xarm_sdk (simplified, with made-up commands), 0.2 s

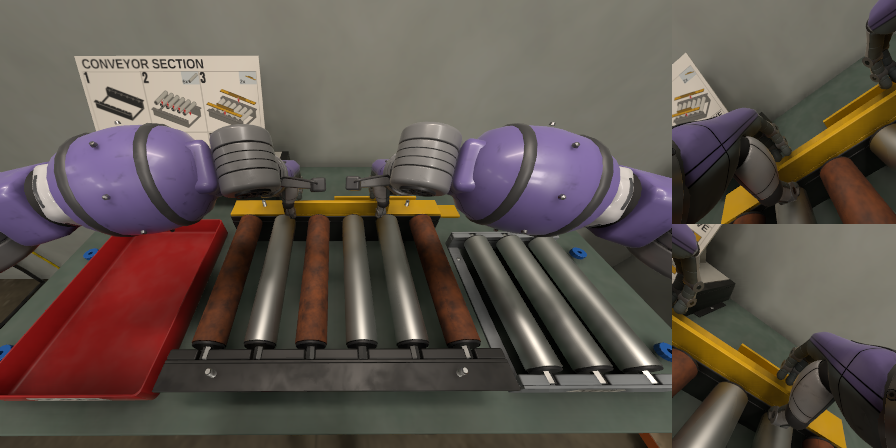R 546 -91 126, 13 -1 -99, 99 0 13, 37, tips 15 21 124, 23 73 125, 7 73 125, -10 40 66. L 544 90 126, 14 1 -99, -99 0 -14, 36, tips 15 -21 124, 24 -72 125, 6 -72 125, -10 -40 66. Base. Head 0 47. Camera 184 0 448, 68 0 -73, 0 -100 0
right.set_servo_cartesian([545.6, -90.7, 126.1, 172.3, 0.6, 89.9])
right.set_gripper_position(324)
right.move_thumb(14.8, 21.1, 124.3)
right.move_index(23.4, 72.5, 125.2)
right.move_middle(6.8, 72.7, 125.1)
right.move_ring(-9.7, 40.2, 65.6)
left.set_servo_cartesian([543.9, 90.4, 125.5, -172.1, 0.4, -89.7])
left.set_gripper_position(318)
left.move_thumb(14.6, -21.2, 124.0)
left.move_index(23.7, -72.1, 125.2)
left.move_middle(6.2, -72.1, 124.9)
left.move_ring(-10.0, -39.8, 65.8)
base.move(0.0, 0.0, 0.0)
head.move(-0.1, 47.0)

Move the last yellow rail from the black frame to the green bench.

right.set_servo_cartesian([545.6, -90.7, 118.1, 172.2, 0.5, 89.9])
right.set_gripper_position(323)
right.move_thumb(14.8, 21.9, 124.4)
right.move_middle(6.9, 72.7, 125.1)
right.move_ring(-9.8, 40.7, 66.0)
left.set_servo_cartesian([544.0, 90.3, 117.5, -172.0, 0.3, -89.7])
left.set_gripper_position(321)
left.move_thumb(14.7, -21.3, 124.0)
left.move_index(23.7, -72.0, 125.2)
left.move_middle(6.2, -71.6, 124.8)
left.move_ring(-10.0, -39.9, 65.2)
base.move(-0.1, -0.1, 0.0)
